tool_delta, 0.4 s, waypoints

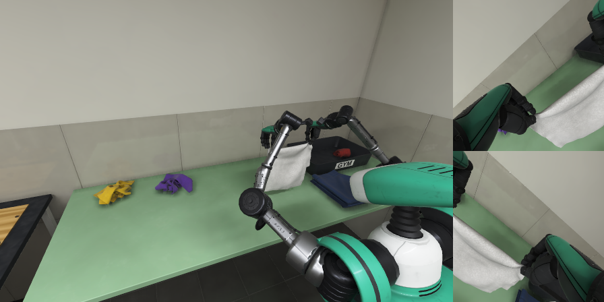R 413 421 960, -8 98 18, -40 -20 89, 0, tips 16 35 125, 22 49 125, 8 50 125, -13 47 122, -28 49 110. L 213 417 890, -6 98 19, 27 20 -94, 0, tips 15 -35 124, 22 -50 125, 2 -48 126, -13 -46 121, -28 -49 110. Base. Camera 774, 0 45 89, 100 -1 0

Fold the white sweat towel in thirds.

R503443509503500500500t505538481i497479489m497490495r500500499 L504557509497501501500t505462481i496522489m502511493 B500500500
